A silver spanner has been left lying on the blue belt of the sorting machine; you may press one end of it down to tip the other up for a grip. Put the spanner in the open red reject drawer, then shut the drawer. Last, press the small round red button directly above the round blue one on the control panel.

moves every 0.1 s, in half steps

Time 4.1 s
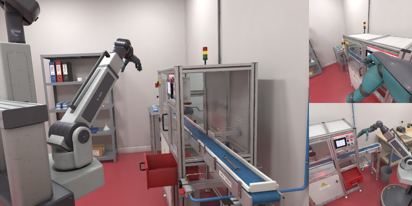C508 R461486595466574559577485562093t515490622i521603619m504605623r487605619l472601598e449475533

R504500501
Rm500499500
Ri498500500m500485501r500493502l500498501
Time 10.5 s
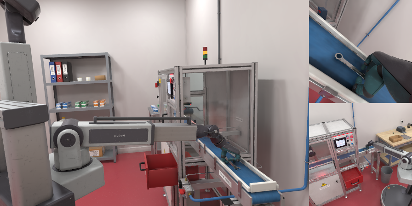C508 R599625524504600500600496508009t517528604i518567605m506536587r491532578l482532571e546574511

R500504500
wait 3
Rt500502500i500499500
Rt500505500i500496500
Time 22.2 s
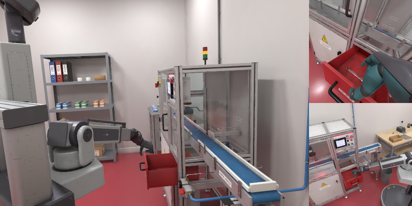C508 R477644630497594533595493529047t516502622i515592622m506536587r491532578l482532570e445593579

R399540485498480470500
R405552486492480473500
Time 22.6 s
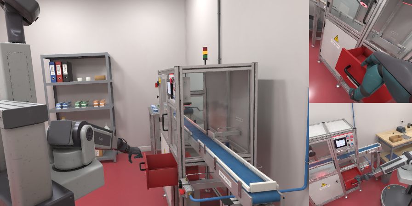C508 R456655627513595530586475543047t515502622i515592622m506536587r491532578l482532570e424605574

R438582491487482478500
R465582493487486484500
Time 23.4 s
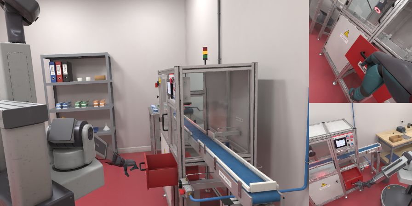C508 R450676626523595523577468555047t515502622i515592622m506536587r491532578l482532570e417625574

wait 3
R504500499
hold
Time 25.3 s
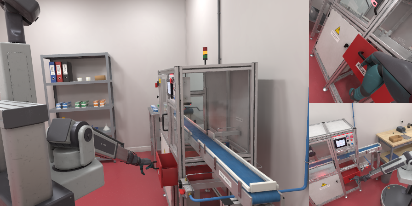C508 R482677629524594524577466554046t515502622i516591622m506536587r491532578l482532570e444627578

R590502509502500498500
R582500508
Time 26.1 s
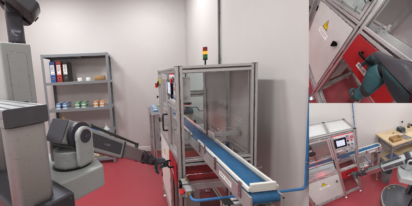C508 R507677632526593526576464554046t515502622i515592621m506536587r491532578l482532570e465629581

R531500502
R518500501
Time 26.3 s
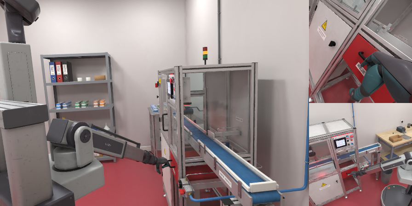C508 R510677632526593526576464554044t515502622i516587622m506536587r491532578l482532570e468629581

hold
R508500499500502500500i499508499
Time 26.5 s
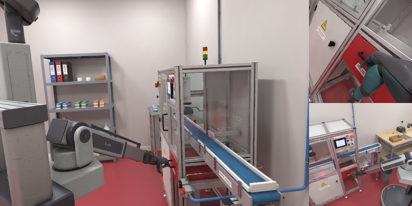C508 R510677632526593526576463554043t515502622i516586623m506536587r492531577l482532570e468629581

R508500499i499510498
Ri498511498
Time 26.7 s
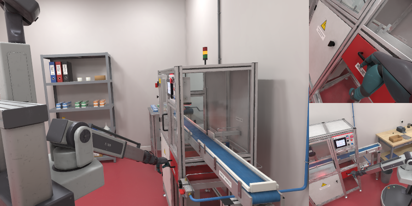C508 R511677632527593526576463554043t515503622i516586623m506536587r492531577l482532570e468629581

R506500499i498512497r500501501
R495496497i498512497
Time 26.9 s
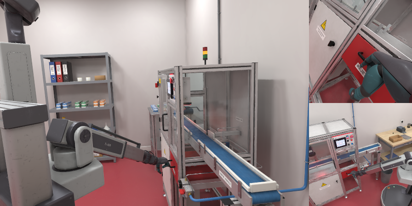C508 R511677632527593526576463554044t515503622i516587623m506536587r492531577l482532570e468629581

R479490495i497513496r499501501
R459474494502502500500i497512496
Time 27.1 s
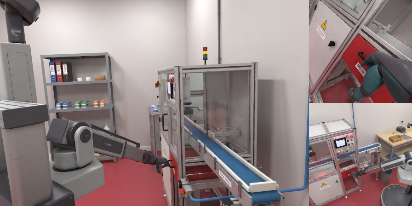C508 R509676632527593526576463554047t515503622i515593621m506536587r491532578l482532570e466629581

R444456492501504496500
R446430492503508491500t500496500i500505499r500499499
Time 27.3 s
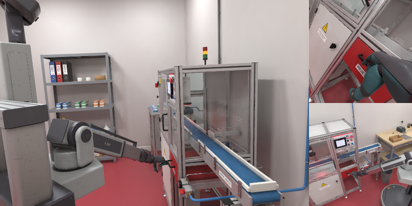C508 R503672631529592526576462552050t515503622i513600619m506536587r491532579l481532570e460625580

R458410492502510490500t500493500i502501501
R475396494504512487500t500490500i502502500
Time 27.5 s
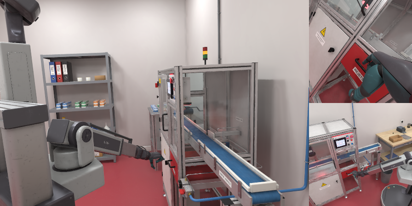C508 R498662630533591526576458549055t515499622i514601619m506536587r491531578l481532570e454618579

R487392494504512487500t500491500i501502500
R497392494504512485500
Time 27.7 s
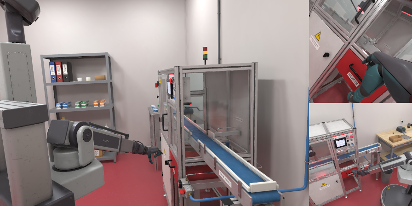C508 R497651629539589526576454545062t515492622i515602619m506536587r491531578l481532570e450610579

R501392494504512485500
R507390493504512483500
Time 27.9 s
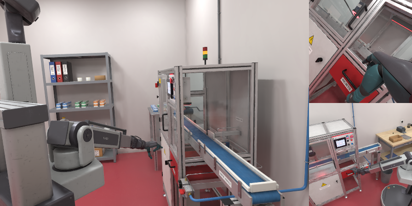C508 R497639629544586525576449541064t515490622i515603619m506536587r491531578l481532570e447602579

R509390491506512483500
R509392491506510483500
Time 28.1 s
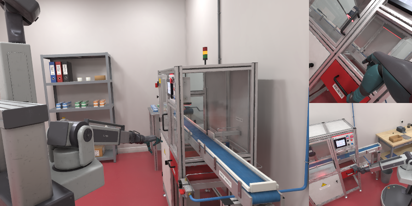C508 R497628628550583525574444537064t515490622i515603619m506536587r491531578l481532570e446595579

R511392490506510485500
R512392488506510485500
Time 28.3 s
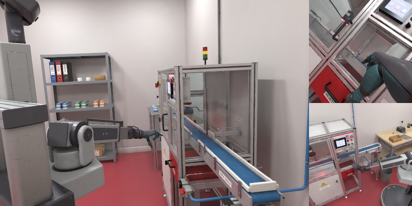C508 R498616626555580524572439533064t515490622i515603619m506536587r491531578l481532570e444587578

R512392486504510483500
R512392486506510483500
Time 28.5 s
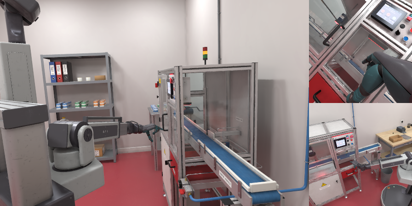C508 R499604625561576524570435530064t515490622i515603619m506536587r491531578l481532570e443580578

R514392484506508483500
R513392480506506483500
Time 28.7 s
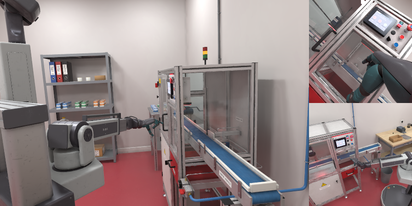C508 R501593623565572523567431527064t515490622i515603619m506536587r491531578l481532570e443573577

R513394476506506483500
R512396470508504483500
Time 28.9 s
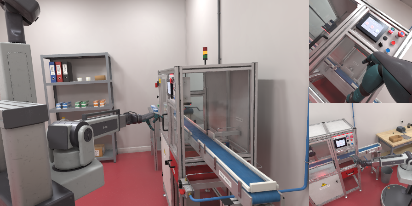C508 R502581621570568523563426524064t515490622i515603619m506536587r491531578l481532570e443566575

R511396466508502485500
R510398460508500485500
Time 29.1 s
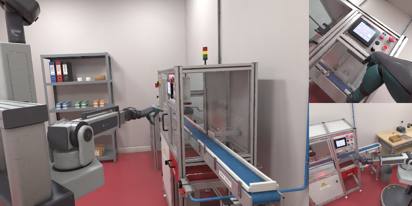C508 R502570617573563525560423521064t515490622i515603619m506536587r491531578l481532570e442560571

R510400456506500483500
R511402452506498483500
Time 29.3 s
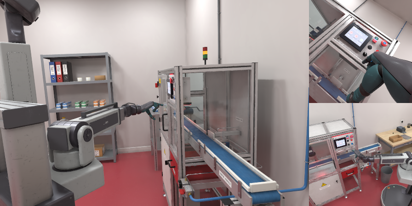C508 R503560612577559526555419520064t515490622i515603619m506536587r491531578l481532570e442554567

R513402454506496485500
R521410463506496489500
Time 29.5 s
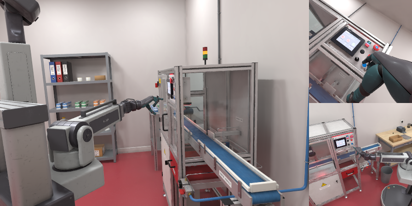C508 R504549608579554528551416519064t515490622i515603619m506536587r491531578l481532570e443548561

R524424474505496491500
R524444486
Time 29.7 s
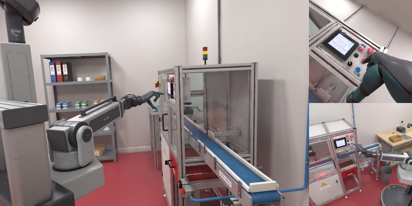C508 R506541605580551530548414518064t515490622i515603619m506536587r491531578l481532570e445543558

R521464495
R514482500502500498500
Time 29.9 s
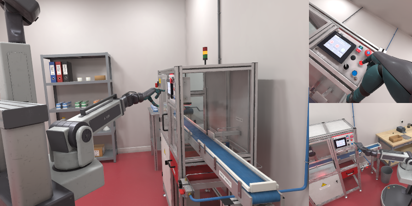C508 R508537604580551531547414518064t515490622i515603619m506536587r491531578l481532570e446540557

hold
hold
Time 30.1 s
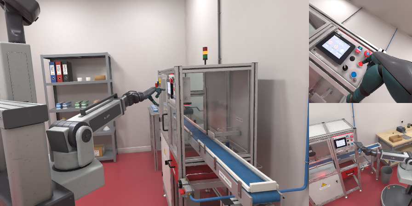C508 R509536604581550531547413518064t515490622i515603619m506536587r491531578l481532570e447540557

hold
R514498502
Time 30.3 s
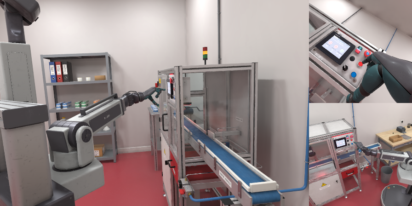C508 R509536604581550531547413518064t515490622i515603619m506536587r491531578l481532570e447540557

R529496504
R544494508
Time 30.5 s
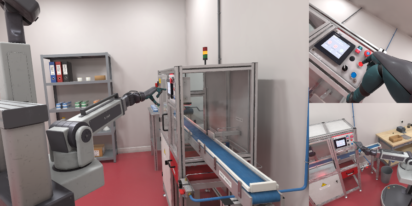C508 R511535604581550531547413518064t515490622i515603619m506536587r491531578l481532570e449539558

R552494508
R550496507
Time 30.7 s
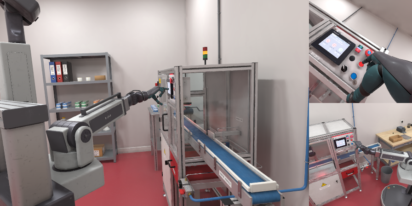C508 R516535605581550531547413518064t515490622i515603619m506536587r491531578l481532570e453539559

R541498504
R533500503
